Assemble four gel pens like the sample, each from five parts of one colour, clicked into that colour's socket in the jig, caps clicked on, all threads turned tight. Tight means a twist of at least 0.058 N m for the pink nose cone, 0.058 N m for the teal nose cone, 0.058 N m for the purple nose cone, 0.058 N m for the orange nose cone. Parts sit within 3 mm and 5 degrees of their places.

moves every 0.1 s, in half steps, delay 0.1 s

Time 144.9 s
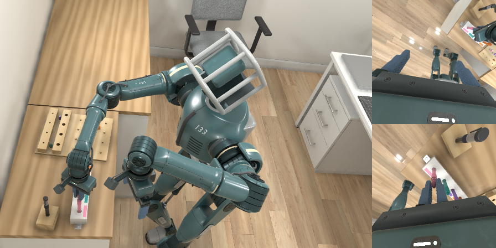C546 R469821446500600500409500543012e483762519 L514748403500600499458501591110e587710393

hold
R502502501
R502504501
R500510500
R500514500
R500514500
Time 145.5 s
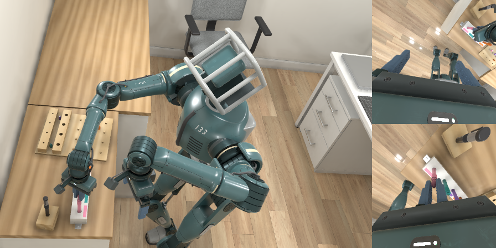C546 R469822446500600500410500543012e483762519 L514748403500600499458501591110e587710393

R500510500
R500510500
R500510500
hold
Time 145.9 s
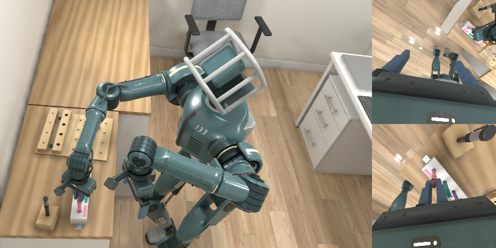C546 R469825446500600500409500542012e483763519 L514748403500600499458501591110e587710393

R500502500
hold
hold
R500502500501550498500
R498502499501600498500
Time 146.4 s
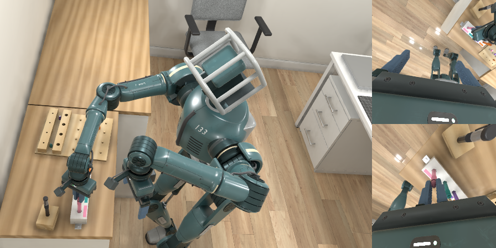C546 R469825446501600500411500545012e483764519 L514748403500600499458501591110e587710393

R498502501500622500500
R499502502500622500500
R499502502500622500500
R499502502500622500500
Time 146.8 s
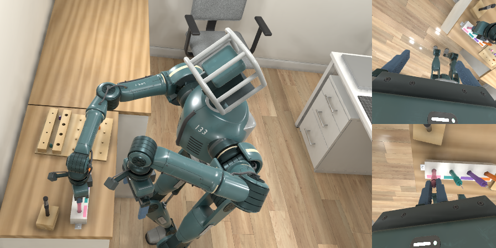C546 R469826446501600500477500597012e483764519 L514748403500600499458501591110e587710393

R499502502500622500500e498492499
R499502502500622500500
R500502500500624500500
R500502500500622500500
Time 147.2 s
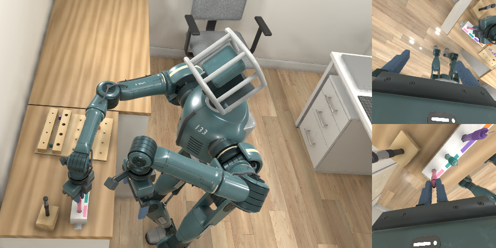C546 R469826446501600499561500579012e483763520 L514748403500600499458501591110e588710393

R500502500500624500500
R500502500500622500500
R500502500500622500500
R500502500500622500500
